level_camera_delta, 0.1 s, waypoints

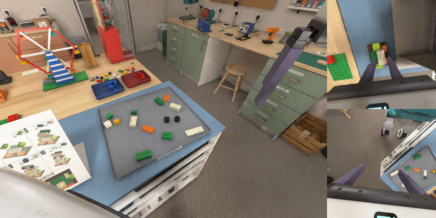R 269 179 183, 0 100 0, -94 0 34, 128. L -699 464 231, 0 100 0, 53 0 -85, 42. Base. Head 20 45. Camera 1367, 0 71 71, 100 0 0

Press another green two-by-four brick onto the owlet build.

R500500500 L505500504500500500535 B500500500 E499500
